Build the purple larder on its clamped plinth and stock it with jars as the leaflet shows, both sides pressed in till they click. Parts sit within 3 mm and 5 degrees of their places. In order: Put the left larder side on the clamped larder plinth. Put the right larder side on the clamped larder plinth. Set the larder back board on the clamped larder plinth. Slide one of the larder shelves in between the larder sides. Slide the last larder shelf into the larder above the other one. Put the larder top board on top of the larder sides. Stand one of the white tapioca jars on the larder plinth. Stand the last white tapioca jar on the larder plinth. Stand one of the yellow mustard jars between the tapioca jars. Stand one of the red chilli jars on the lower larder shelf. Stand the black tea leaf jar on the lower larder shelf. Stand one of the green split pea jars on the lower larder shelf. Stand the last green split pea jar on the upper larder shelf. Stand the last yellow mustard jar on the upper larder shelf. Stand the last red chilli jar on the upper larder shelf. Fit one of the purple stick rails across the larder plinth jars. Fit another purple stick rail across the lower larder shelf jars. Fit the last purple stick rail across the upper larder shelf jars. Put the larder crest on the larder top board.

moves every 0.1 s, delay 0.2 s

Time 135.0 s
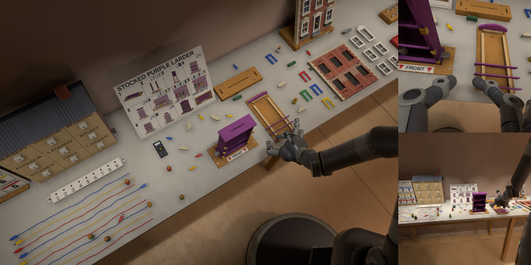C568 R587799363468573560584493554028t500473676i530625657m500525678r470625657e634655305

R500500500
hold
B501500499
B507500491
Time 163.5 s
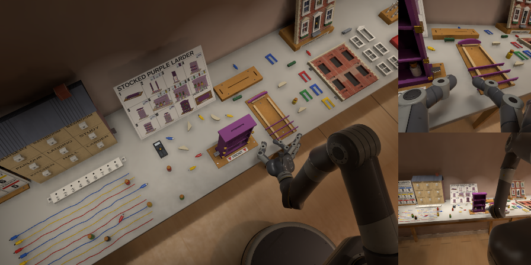C568 R586806362487539591598491517028t500473676i530624657m500524678r470625657e606681313

R538496536498502501500
R535498539497501500500
R533500543497501500500
R531502545497502501500
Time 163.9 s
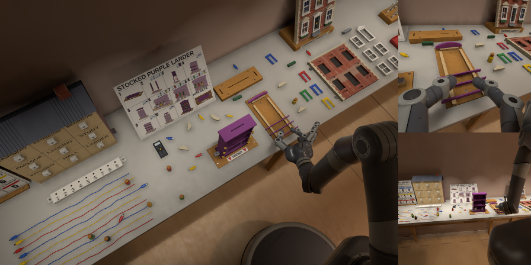C568 R607803378489542590599493515028t500473676i530624657m500525678r470625657e621675313

R528504543
R524503538498501500500
R517502528498501500500
R511501518
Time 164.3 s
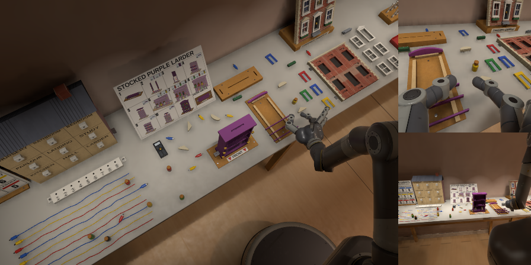C568 R619804395490545589599495514028t500473676i530624657m500525678r470625657e627676314

R505500508
R501500502
hold
hold
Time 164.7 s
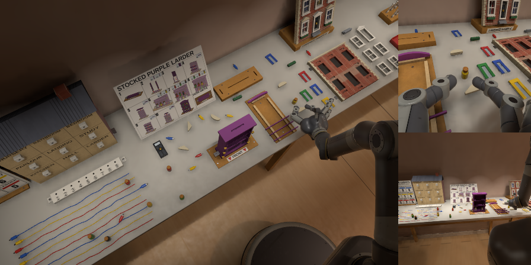C568 R625805404491546588599495513028t500473676i530624657m500525678r470625657e630678316

R499504504
R499508509
R499513515
R499516519
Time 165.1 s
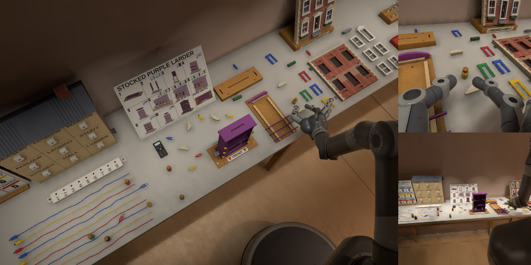C568 R625805405491546588599495513028t500473676i530624657m500525678r470625657e630678316

R499516519e495519509
R499514518
R499511515
R500508513
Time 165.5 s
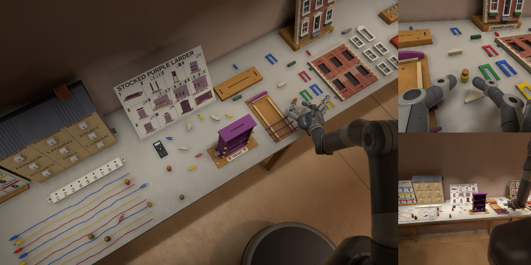C568 R624812413491546588599495513028t500473676i530624657m500525678r470625657e629686320

R499506511
R499505509
R499502505
R500500501
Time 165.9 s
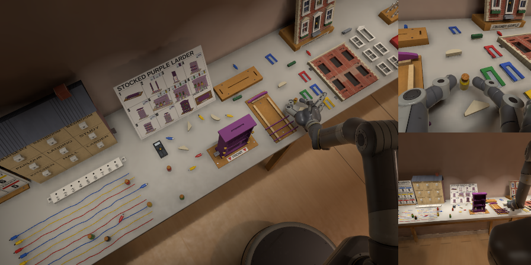C568 R624816419491546588599495513028t500473676i530624657m500525678r470625657e628693322

hold
hold
Rt500504500m500496500
Rt500511500m500489500
Rt500502500i500498501m500496499r500498502
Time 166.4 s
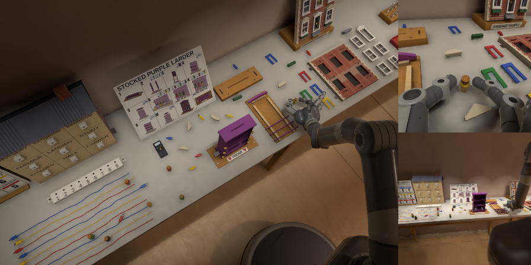C568 R624817420491546588599495513028t500473676i530624657m500525678r470625657e628693322

Rt500502500i500501500m500498500r500499500
Rt500505500m500496500r500499500
Rt500505500m500496500r500501499
Rm500495500
